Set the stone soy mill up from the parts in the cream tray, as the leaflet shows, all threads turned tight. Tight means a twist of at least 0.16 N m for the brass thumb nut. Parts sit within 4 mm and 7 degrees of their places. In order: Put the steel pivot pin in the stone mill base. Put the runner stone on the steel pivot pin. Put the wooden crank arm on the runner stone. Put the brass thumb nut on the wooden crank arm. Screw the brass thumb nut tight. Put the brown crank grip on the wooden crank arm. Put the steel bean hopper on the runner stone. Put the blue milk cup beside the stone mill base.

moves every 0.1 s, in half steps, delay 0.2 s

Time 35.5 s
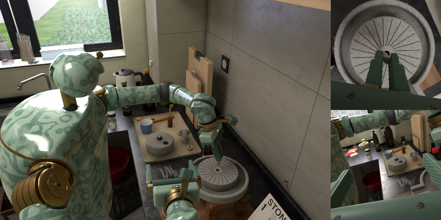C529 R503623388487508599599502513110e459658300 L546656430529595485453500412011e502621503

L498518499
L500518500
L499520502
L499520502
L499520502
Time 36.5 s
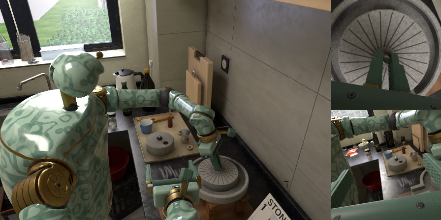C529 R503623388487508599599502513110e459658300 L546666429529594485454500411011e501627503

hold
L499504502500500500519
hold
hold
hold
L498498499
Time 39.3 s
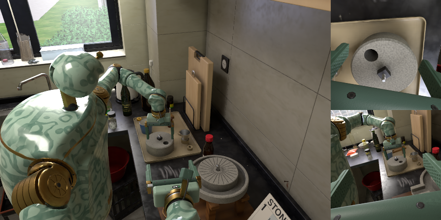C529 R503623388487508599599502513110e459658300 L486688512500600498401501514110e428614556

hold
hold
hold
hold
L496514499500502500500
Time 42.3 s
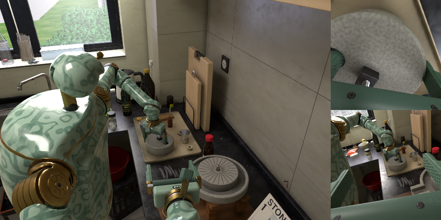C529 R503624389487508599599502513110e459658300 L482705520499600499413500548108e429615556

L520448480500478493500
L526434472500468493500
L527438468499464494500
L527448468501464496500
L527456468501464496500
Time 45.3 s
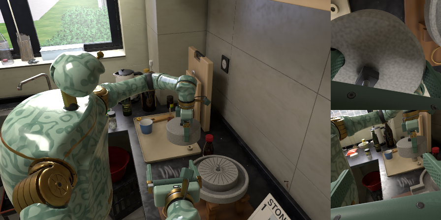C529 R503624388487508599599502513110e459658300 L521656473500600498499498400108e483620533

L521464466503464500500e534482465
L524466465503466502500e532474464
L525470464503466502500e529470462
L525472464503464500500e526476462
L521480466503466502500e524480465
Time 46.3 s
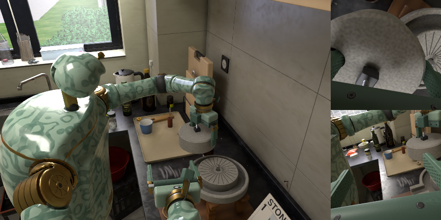C529 R503624388487508599599502513110e459658300 L534651457502600499554498416108e495616517

L493484500504502505500e500488500
Le500486497
L494482498e500488497
L494482498501498506500e500488500
Le500486500
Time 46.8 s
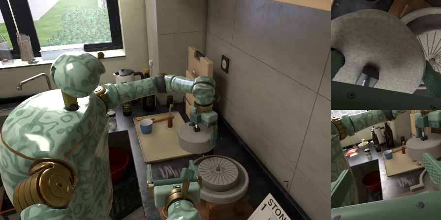C529 R503623388487508599599502513110e459658300 L534650457501600499554499416108e495615517

hold
L498480496503502502500
L506482479
L520484457
L530486440
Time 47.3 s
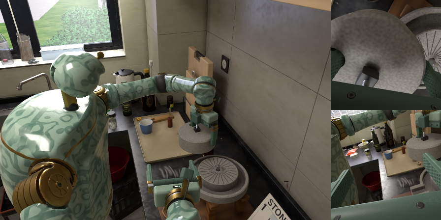C529 R503623389487508599599502513110e459658300 L535651455500600500554500416108e497615515

L534486433
L530484437
L525486444
L523486450
L520484457
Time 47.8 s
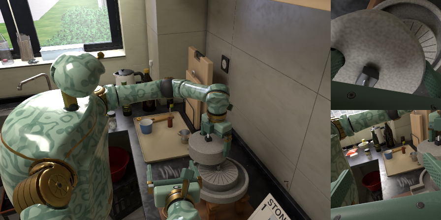C529 R503624388487508599599502513110e459658300 L545652438499600499554500416108e504613497

L515482464
L510484470
L507486478502500501500
L504486485
L500486493503500502500
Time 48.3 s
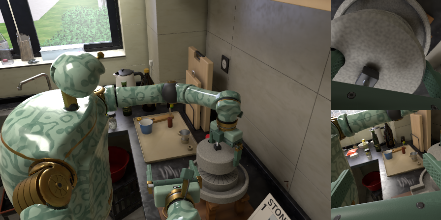C529 R503624388487508599599502513110e459658300 L550653429500600499554500416108e506612485

L496490495
L494496498
L493502500
L493508502
L492510504
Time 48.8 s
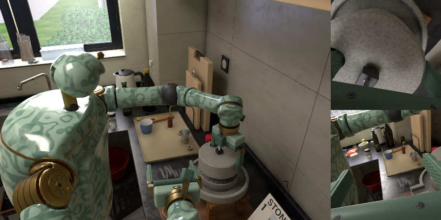C529 R503624388487508599599502513110e459658300 L551656427500600500554500416108e506614483

L493504502
L494494501
hold
hold
hold
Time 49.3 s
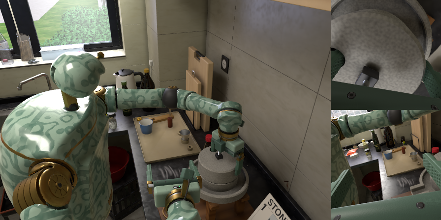C529 R503624388487508599599502513110e459658300 L551661427499600499554500416108e506617484

L493498502501500498510
hold
hold
hold
hold
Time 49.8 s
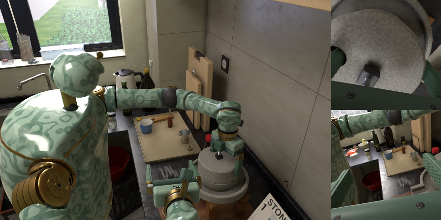C529 R503624388487508599599502513110e459658300 L551661427501600499554499416110e506617484

hold
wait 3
Le499480504
Le498464509
L497500500e498464503
Le497466500
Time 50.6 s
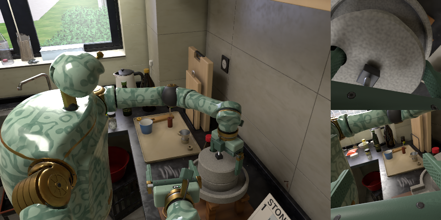C529 R503624388487508599599502513110e459658300 L551661427501600500554500416110e506613484

L497500500500500500500e496474505
Le499488502
hold
hold
hold
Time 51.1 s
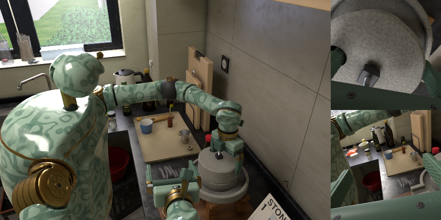C529 R503623388487508599599502513110e459658300 L551661427500600500554500416110e505608485

L497468500
L498436506500498500500
L501420526498488499500
L503428550498474499500
L500448586500460500500
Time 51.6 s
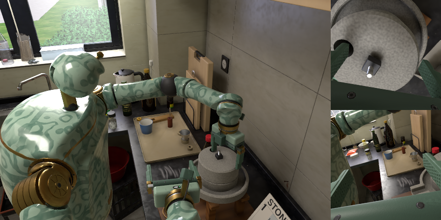C529 R503623388487508599599502513110e459658300 L551650430500600500557500418110e504601486

L491468611499448502474
L475488622499444502500
L461506624499444502464
L455520619499444502500
L451530614499444502500
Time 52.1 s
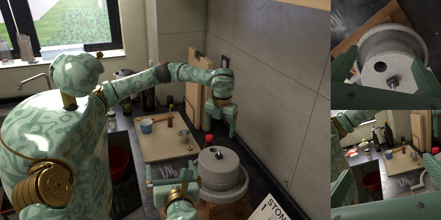C529 R503623388487508599599502513110e459658300 L547643458501600500588499453059e497599511

L447536613500442503500
L444540610500444503500
L441544608502444501500
L440548605500444500500
L440550605499444502500
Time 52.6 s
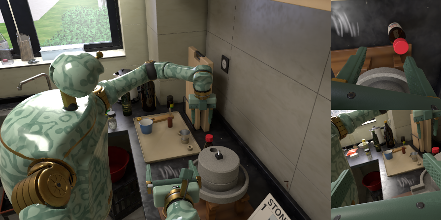C529 R503623388487508599599502513110e459658300 L533653489501600500600499505059e478608537

L439550604500444503500
L440550602502444501500
L440552602500444500500
L438552601499446502500
L439550600502446501500
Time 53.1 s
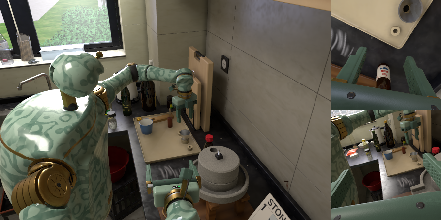C529 R503623388487508599599502513110e459658300 L518667518501600500583500556059e452615552

L440552602502444501500
L441552601500444500500
L440552602500444500500
L441550604500444500500
L444548603501446498500
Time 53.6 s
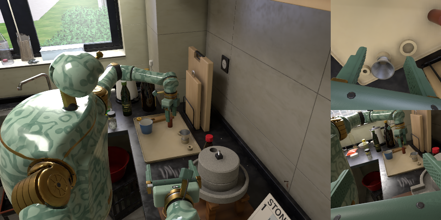C529 R503623388487508599599502513110e459658300 L502681546500600499542501591059e430615556

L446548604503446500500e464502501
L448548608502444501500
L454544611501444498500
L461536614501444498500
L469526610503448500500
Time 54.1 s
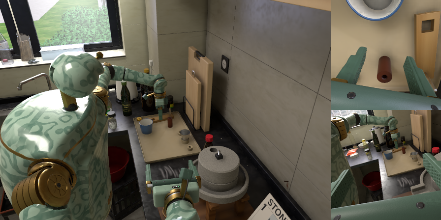C529 R503623388487508599599502513110e459658300 L488695576500600499489501599059e423615556

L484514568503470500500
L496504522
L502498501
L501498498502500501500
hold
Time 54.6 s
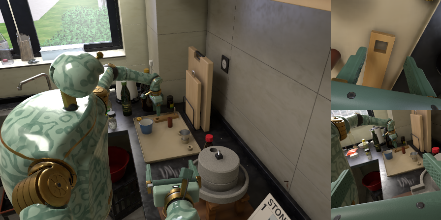C529 R503623388487508599599502513110e459658300 L484699591500600500465500594059e427616556

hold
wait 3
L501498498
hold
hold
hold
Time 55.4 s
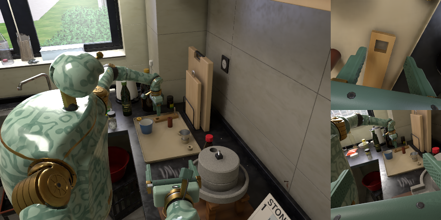C529 R503623388487508599599502513110e459658300 L485699591500600500465500594059e427616556

L536498505
L568498509
L552500504
L517500500
hold
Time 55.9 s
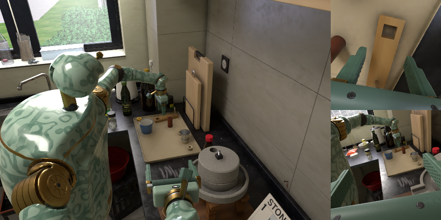C529 R503624388487508599599502513110e459658300 L494699592499600500465500594059e437619555

hold
L499514502
L498530503
L499536502
L499534502
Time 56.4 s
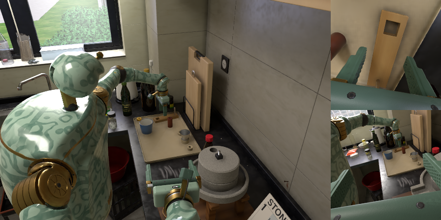C529 R503623388487508599599502513110e459658300 L494703592500600500465500594059e438620555

L499532502
L500530500501500498500
L500520500
L500508500
L498502499
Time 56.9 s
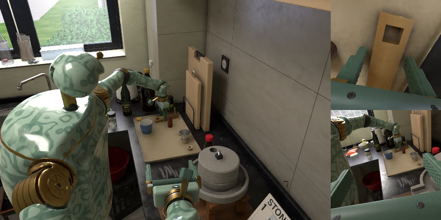C529 R503623388487508599599502513110e459658300 L494711592500600500465500594059e442622554

hold
hold
L499498502500500500460
L499498502500500500460
L500500500500500500460
L500500500500500500490
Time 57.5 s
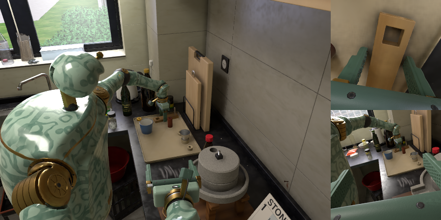C529 R503623388487508599599502513110e459658300 L494712592500600500465500594043e442623554

L498500499500500500490
L498500499500500500490
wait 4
L503468492500504500500
L505432484500510500500
L509404469499516502500
L514392455497524500500
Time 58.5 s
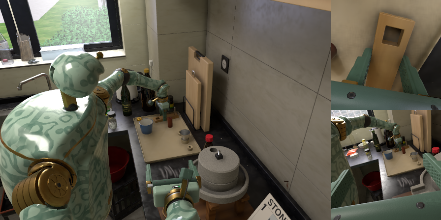C529 R503623388487508599599502513110e459658300 L495707591500600500467500594043e438620555

L518388446497528500500
L520390440499528502500
L522394434499528502500
L526398427499528502500
L529404419497526500500
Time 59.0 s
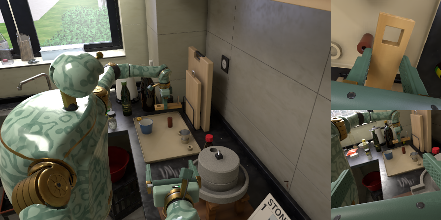C529 R503623388487508599599502513110e459658300 L499677578500600501490499600043e429615556

L529410412497528500500
L531418406499528502500
L535422401499528502500
L537430395499530502500
Re498500499 L537438388497530500500e563486490
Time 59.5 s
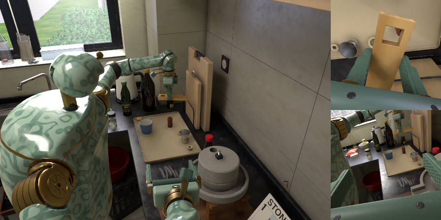C529 R503623388487508599599502513110e459658300 L506653555500600501516499599043e436614556

L539446386498528499500
L539448386500528500500
L538458381499528502500
L541464380498528499500e581472466
L539472379498528499500e577472461
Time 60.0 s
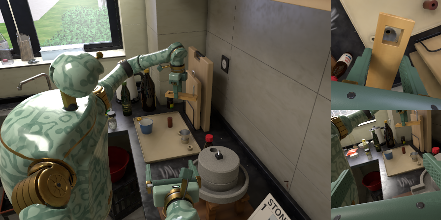C529 R503623388487508599599502513110e459658300 L515637525500600501542499591043e456609551

L539476379498528499500e578474454
L540482377498528499500e581472443
L540488377498528499500
L540494377498528499500
L540498377498528499500
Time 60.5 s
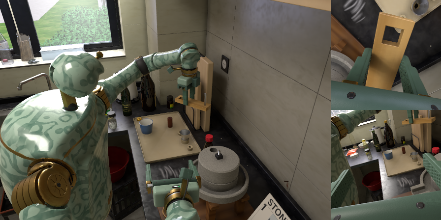C529 R503623388487508599599502513110e459658300 L526631492500600501565500576043e478601536

L540504377498528499500
L539508379498528499500
L539514379500530497500
L538518381500528497500
L539524379500528497500
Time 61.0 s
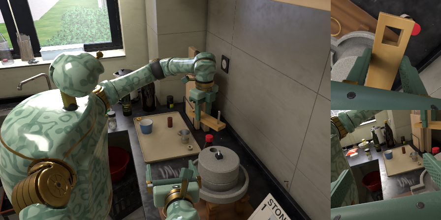C529 R503623388487508599599502513110e459658300 L536632458499600500583500556043e497599511

L541528380500528497500
L540534385500528497500
L534538393498528499500
L520526435498518499500
L507508478
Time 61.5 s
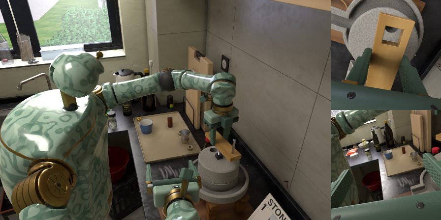C529 R503623388487508599599502513110e459658300 L547640426499600501595501532043e505601480

hold
hold
L497504500
L495508504
L496514505
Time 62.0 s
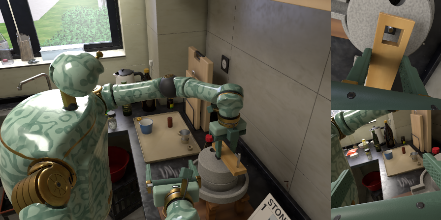C529 R503623388487508599599502513110e459658300 L548643420500600500596500528043e505602478

L499518502
L498522499500502500500
L498526499
L499528502
L499528502
